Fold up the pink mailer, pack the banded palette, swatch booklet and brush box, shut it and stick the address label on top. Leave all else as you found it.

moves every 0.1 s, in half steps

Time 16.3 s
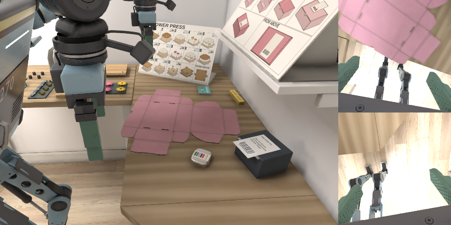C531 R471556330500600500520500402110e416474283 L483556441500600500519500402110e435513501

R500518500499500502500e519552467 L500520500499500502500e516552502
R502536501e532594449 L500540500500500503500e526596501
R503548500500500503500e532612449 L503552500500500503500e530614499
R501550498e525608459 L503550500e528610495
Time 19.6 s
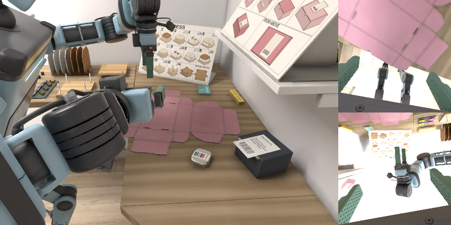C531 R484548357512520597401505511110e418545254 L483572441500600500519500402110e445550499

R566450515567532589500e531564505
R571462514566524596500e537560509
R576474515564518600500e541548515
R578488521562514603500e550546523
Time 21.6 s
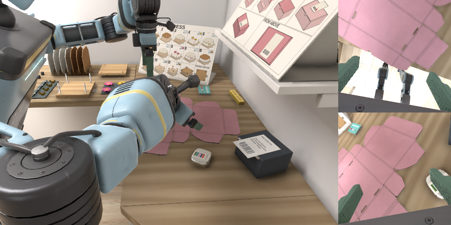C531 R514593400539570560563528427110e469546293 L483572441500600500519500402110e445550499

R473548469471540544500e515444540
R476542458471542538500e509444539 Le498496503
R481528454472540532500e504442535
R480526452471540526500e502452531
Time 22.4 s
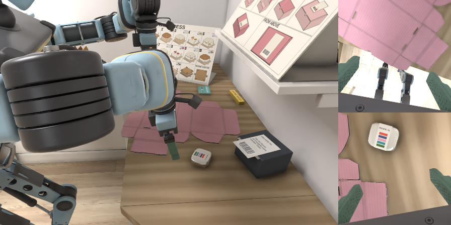C531 R506604382524597510501510400110e471526307 L483572441500600500519500402110e445549499

R492498467484522506500e496472517
R494496474487518505500e496480512
R495498479490514503500e499490509
R498500486494508501500e498492503
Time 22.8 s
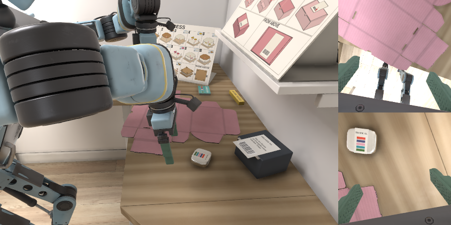C531 R504603376520598497487499401110e470522309 L483572441500600500519500402110e445549499

hold
hold
R500500503499500502482 L504504505500500500479
R502504514 L521522529501506496500e484492526
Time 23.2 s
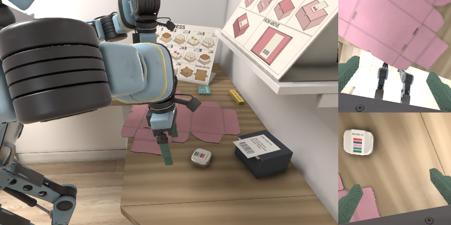C531 R504603376520598495485498401108e470521310 L483572441500600500519500402109e444549500

R504508525500500500467 L541542556500512493460e470480545
R504510532 L551552570500514490474e464476551
R506510533500500500478 L551552570500514490467e472496539
R505512531 L551552570501514491500e478516531
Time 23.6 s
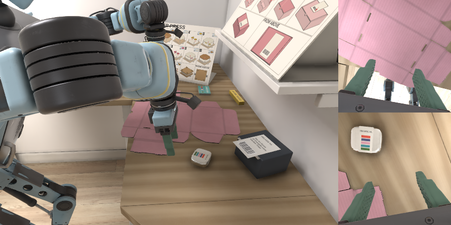C531 R505605382520598495485498401061e472522316 L492582454506600500510500400054e438546509

R505512531500500500478 L551552570501514491472
R506510533 L551552570501512491500
R504512532500500500479 L549554569501512491475
R505510531 L549552569500514490500
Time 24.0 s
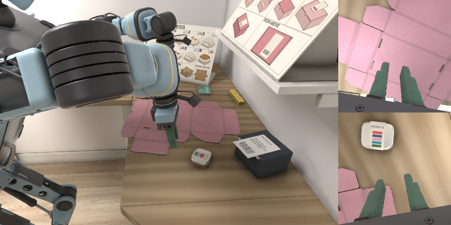C531 R506608389520598495485498401025e475524323 L503594469512599500500500400013e435552513

R505510531500500500482 L551552570500514490487
R504510532 L553556574501514491500
R506512536500500500492 L558560578501516491500
R509518553 L560560582501512491500
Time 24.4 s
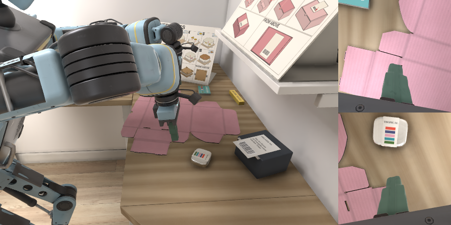C531 R507610396520598495485498401000e476527330 L515606485518598499489501401000e433558514

R510524569e506520571 L554556575500508493500e513516485
R507518549 L534536549
R503506517 L513512516
hold
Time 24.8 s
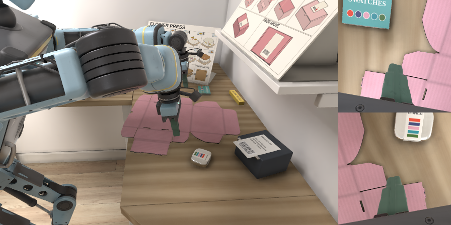C531 R509613405519598495485497401000e477530340 L523614496521598498485501401000e435561512

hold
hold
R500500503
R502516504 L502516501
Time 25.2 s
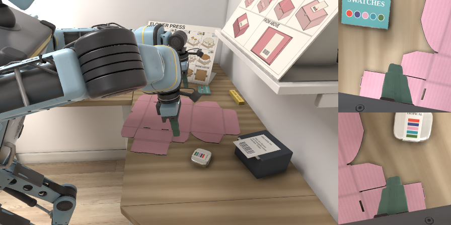C531 R509613405520598495485498401000e477530339 L523614496521598498485501401000e435561512

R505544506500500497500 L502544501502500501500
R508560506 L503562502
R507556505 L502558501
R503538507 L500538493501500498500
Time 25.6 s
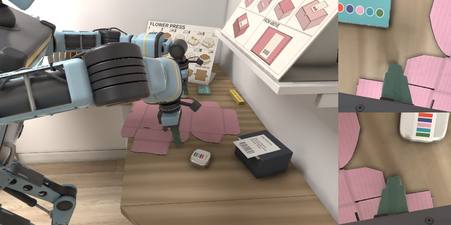C531 R510624406521598495485498401000e479536342 L523624496520598499485502401000e436566511

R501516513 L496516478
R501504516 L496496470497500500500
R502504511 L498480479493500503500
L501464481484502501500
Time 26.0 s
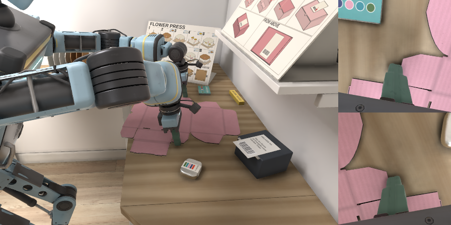C531 R510625408521598494485497401000e479538344 L522624493520598498486501401000e436566511

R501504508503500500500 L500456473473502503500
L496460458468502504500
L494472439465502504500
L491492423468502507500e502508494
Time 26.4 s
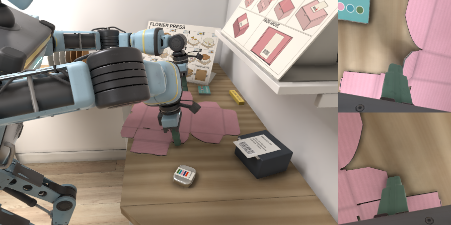C531 R510625408521598494485497401000e479538345 L521615486518596478485481403000e435565511

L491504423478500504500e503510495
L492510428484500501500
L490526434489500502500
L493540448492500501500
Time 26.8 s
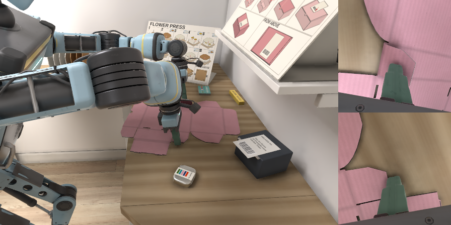C531 R510625408521598494485497401000e479538345 L519618470516593467486469406000e436569509

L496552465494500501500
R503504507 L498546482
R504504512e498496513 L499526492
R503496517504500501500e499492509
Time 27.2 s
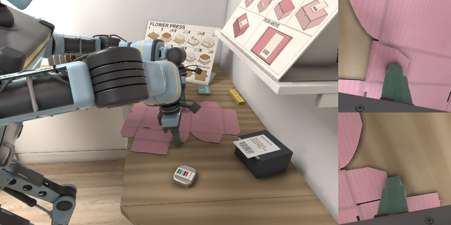C531 R510625408521598494484497401000e478538346 L519623467517592465486467407000e436572508

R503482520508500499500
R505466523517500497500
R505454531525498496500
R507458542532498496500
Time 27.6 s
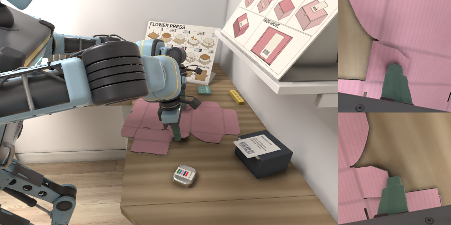C531 R511619410522598501484505401000e478535342 L519623467516592465486467407000e436572508

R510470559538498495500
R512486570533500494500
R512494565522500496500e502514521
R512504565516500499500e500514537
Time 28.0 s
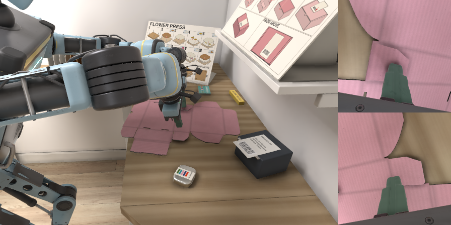C531 R512615423525594523486527405000e479536341 L519623466516592464486466407000e436572508

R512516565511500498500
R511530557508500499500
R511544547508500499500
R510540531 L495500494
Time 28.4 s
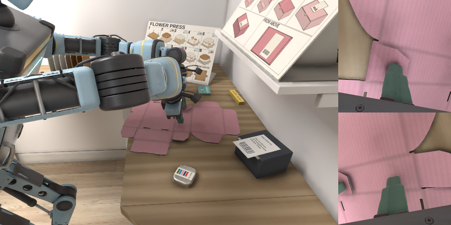C531 R514621435526592529486533407000e479543350 L519623466516592464486466407000e436572508

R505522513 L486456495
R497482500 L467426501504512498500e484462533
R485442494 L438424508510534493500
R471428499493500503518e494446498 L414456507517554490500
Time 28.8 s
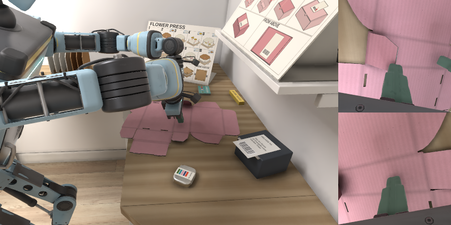C531 R514618437526592530486534407000e478542350 L511612466514593466475470408000e432566514

R459444505481498509500 L405486509521566488500
R452474515474498513531 L403506509524572487500
R453496518470498515500 L401512511525574489500
R453512518468498514523 L400512510525574489500
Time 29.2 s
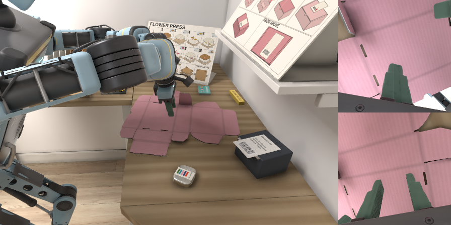C531 R504611439518597514485517403038e475536359 L491611468509597477430489429000e422565524

R456528517471498514500 L403512509523572489500e449488537
R467544516479500509504 L405510509523572489500
R485558511489500505500 L405508509524572487500
R497558505496500502500 L404510508524572487500
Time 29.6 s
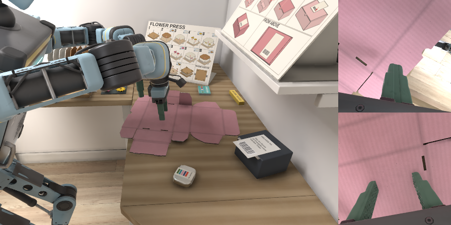C531 R497619442511599498485500401056e471543371 L470613470509599490403507475000e411563531

R502540501 L405510509524572487500
R500526500 L428506505519556491500
R500524500e498508506 L464502502510526497500
R494522501
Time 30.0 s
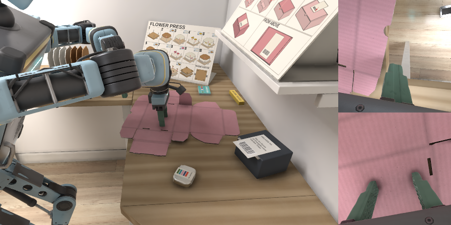C531 R497625442511599499485500401056e471546373 L455614471514599498402514515000e403562535

R482524502
R470524504 L503502502499500502500
R459524505
R463530503
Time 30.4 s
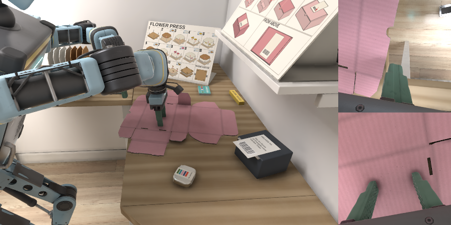C531 R495625443513599499484501401056e471545373 L455614471514599498402514515000e403562535

R479540502
R490544500
R490544500
hold
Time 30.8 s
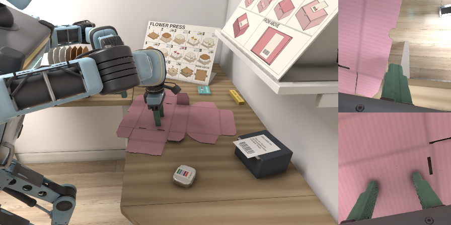C531 R494625443513599499484501401056e471545373 L455614471514599498402514515000e403562535

R490544500
hold
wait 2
L507502505
hold
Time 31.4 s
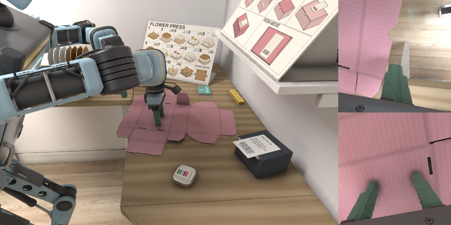C531 R494625443512599499484501401056e471545373 L455614471514599498402514515000e403562535

L505504503
hold
hold
R495502497 L534500500496466502511
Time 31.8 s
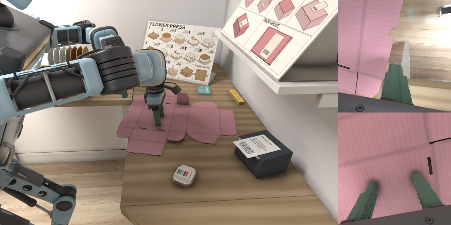C531 R494625443512599499484501401056e471545373 L455614471514599498402514515000e403562535

R499466487499500502483e504470483 L567500496492432501522e548502478
R519448452500502497500e514448453 L579500492490420503500e556502473
R532452414497502493464e523446423 L575498492492420501517e553504471
R536474391496500492500e523456409 L573500491492420501500
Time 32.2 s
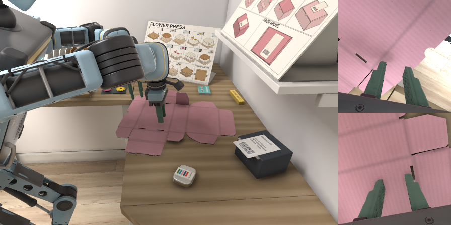C531 R496618436513599498484500401034e474537363 L468615470512599499406511468029e414563530

R540488386497498490473e519462401 L576500493492418501510
R541494384497500490500e513468399 L575502495490418503500
R536494391497500493500e508476410 L573502493489420502511
R522496432498500496500 L572506492490420500500
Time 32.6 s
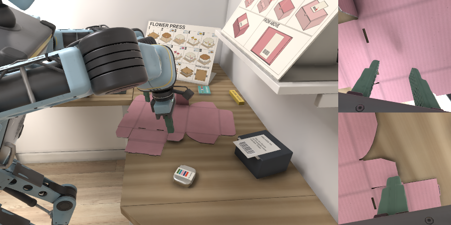C531 R505615409520598495484499401000e477530342 L486614468510599499447505415054e424565522

R506498477 L569512493492424501500
R500502500 L548536498494448501500
L523558499497474500500
L507558500
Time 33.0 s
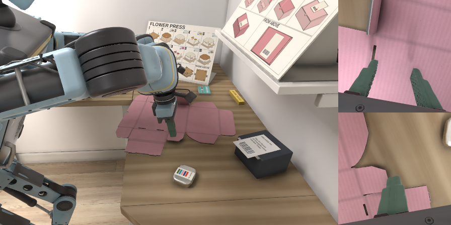C531 R506614406521598495484498401000e477529340 L497621467510600498484500401054e430569516

L502544501
L500536500
L497542500500500500503
L497546500500500500503
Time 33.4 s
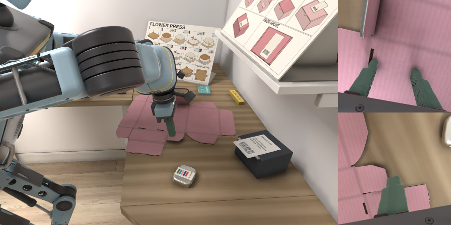C531 R505614406521598495484498401000e477529340 L497625467511599498485500401054e430572515

L497546500500500503503
hold
hold
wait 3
R506502502
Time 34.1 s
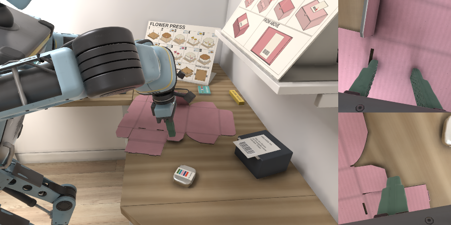C531 R505614406521598495484498401000e477530340 L497625467511599498485500401054e430572515

R509504501
R510504503
hold
hold
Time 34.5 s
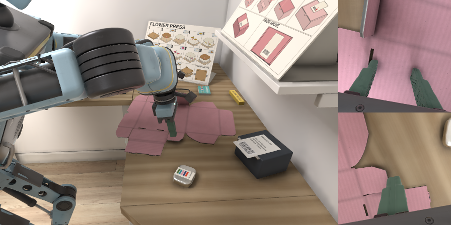C531 R506614406521598495484498401000e477530340 L497625467511599498485500401054e430572515

hold
R501530498499500502500
R498556496
R498560499
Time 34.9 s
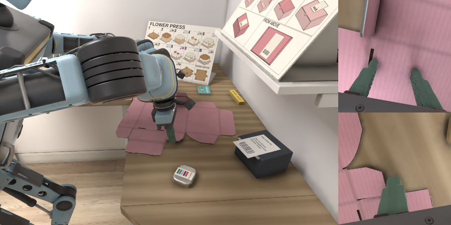C531 R505622405521598494484498401000e478533341 L497625467511599498485500401054e430572515

R502544504
R506526516
R507508527
R509492526504500501500e497496515
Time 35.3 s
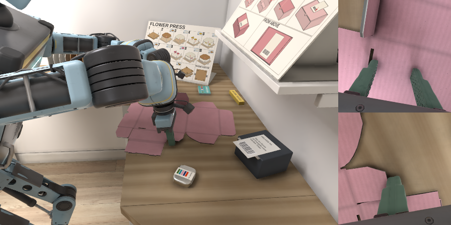C531 R505625408520598494484497401000e479537344 L497625467511599498485500401054e430572515

R507476517510500500500e497482493
R509464521518498498500e497476473
R509462529527500497500
R511468543532500496500
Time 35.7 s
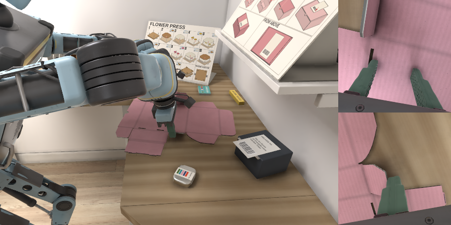C531 R506617412522597508484512402000e478533340 L497625467511599498485500401054e430572515

R515476558533500494500
R516492568527500497500
R516504570517500497500
R514514569512500496500e501520543
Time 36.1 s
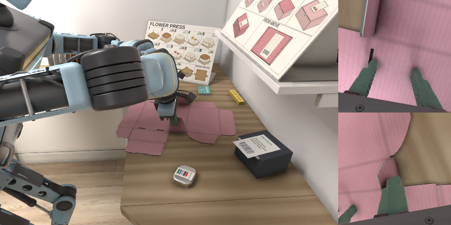C531 R508616425525594524485528405000e479536341 L497625467511599498485500401054e430572515

R512524565511500498500e499522546
R512538555508500499500 Le497510500
R511548543506500499500 L497538500
R510534524 L496498499502502501500
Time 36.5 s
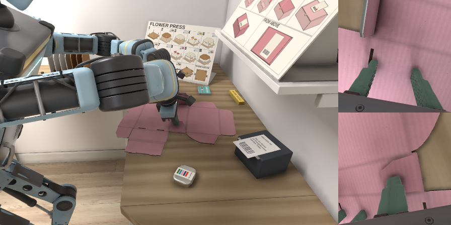C531 R510623435526592529485534407000e479542350 L497625467510599498485500401055e430571515

R504508508 L486454500502508501490
R493472500 L464436502504536498500
R481438496498500503518 L440450504508564496480
R466432503488500506500 L425480505510580497500e457480540
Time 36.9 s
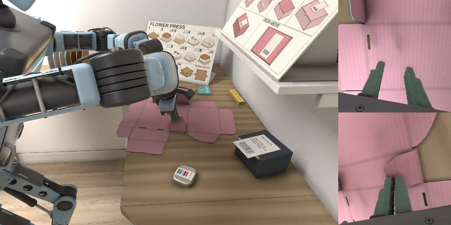C531 R508614436524593528485532407011e478539349 L488615468511599499454505411033e427567520

R455458508477498511534 L424494507510584497489e451484541
R452484515471498514500 L427500507508584499500e451490538
R453506518468498514523 L425502505510584500489e454492534
R454520519471498514500 L425498505511584498500
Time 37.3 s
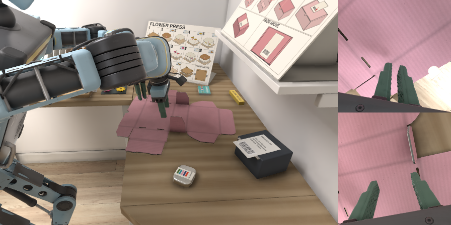C531 R497612439515599508484510402055e475536360 L472615469513599499411511456011e416564528

R458534517474498513504 L425498505511584498489
R475550511484500508500 L425500505510584500500
R491562509493500503500e492536529 L430500505508576499500
R500556503e496528517 L457500501506548499500
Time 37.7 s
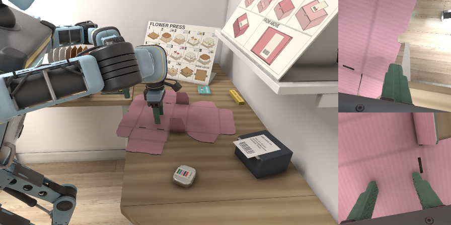C531 R493623442510599498484499401056e472543370 L456614470514599498402514512000e405562534

R500544500500500500500 L486500500502518501500
R501538498 L500502500
R501544498
R501546498
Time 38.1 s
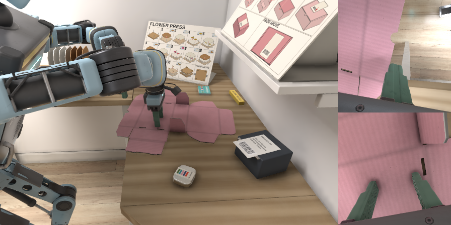C531 R493625442510599499484501401056e472545371 L455614470514599498402514516000e404562535

hold
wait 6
R501546498
hold
hold
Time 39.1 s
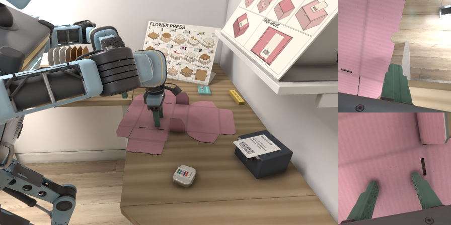C531 R493625442510599499484501401056e472546371 L455614470514599498402514515000e404562535

L505536506
R501544498 L505566511
L503572510
L505556506
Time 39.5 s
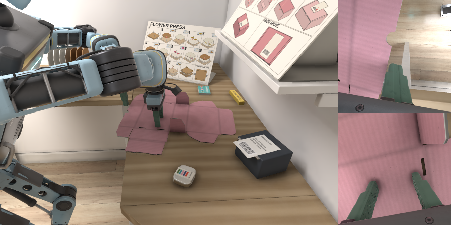C531 R493625442510600499484501401056e472546371 L455626471514599498402514515000e403566535

L519532501
L531508498
L528486498498500499500
L528470498493500495500e503484502
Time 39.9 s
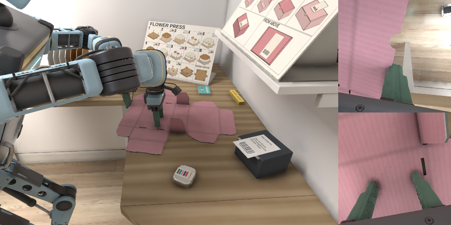C531 R493625442510599499484500401056e472546371 L458626471513599498402513515000e405568534

L530458496487498493500e494476508
L533454494483498490500
L547456492475498487500
L561464490468498487500
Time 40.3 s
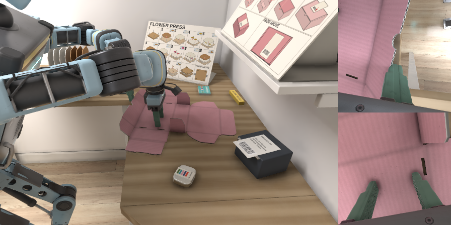C531 R493625442511599499484501401056e472546371 L464617470518597484403520512000e402564535

L577482489468496490500
L584502489474496491500
L583516490486498492500
L573524493494498491500
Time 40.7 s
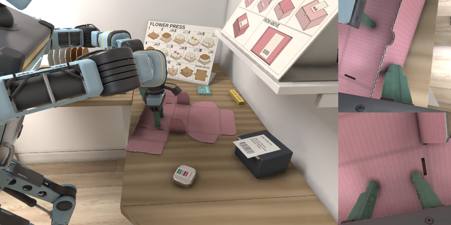C531 R493625442510599499484501401056e472546371 L479617467523592470404527507000e406566534

L550520496
L524500500
L517456507500498497500
L514420518498496499500e497462508
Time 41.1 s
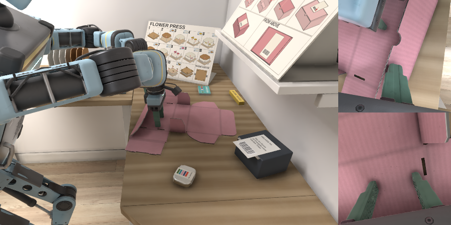C531 R493625442510599499483501401056e472546371 L482612468525592470404528506000e408566532

L491424543494480508500
L467450567489462519500
L450486584485448528500
L444512593482442532500
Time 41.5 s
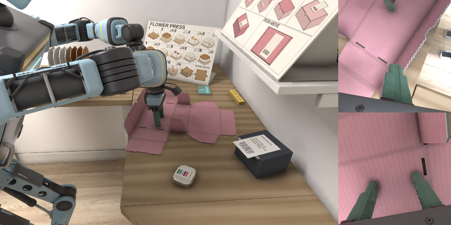C531 R493625442510599499483501401056e472546371 L474604482521593469404513475000e399560537

L445540588485448528500
L453560577489460522500
L478582548495476514500
L506590519497488508500
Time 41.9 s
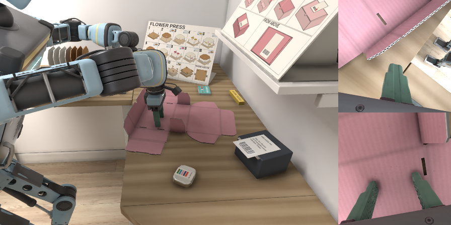C531 R493625442511599499483501401056e472546371 L466617495516593467413498451000e385561540

L538564502497490505500e536518491
L561524497498486506500
L570500488497478510500
L567498482497468518500
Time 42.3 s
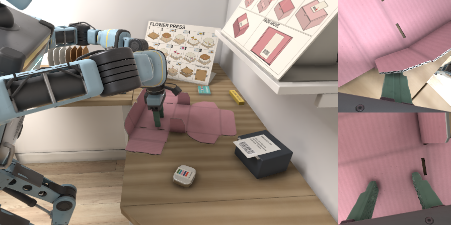C531 R493625442510599499483501401056e472546371 L476622494515593467419492442000e395565538

L558498470496458527500
L547498458497450532500
L528498444497446535500
L510496438499446536500e554494472
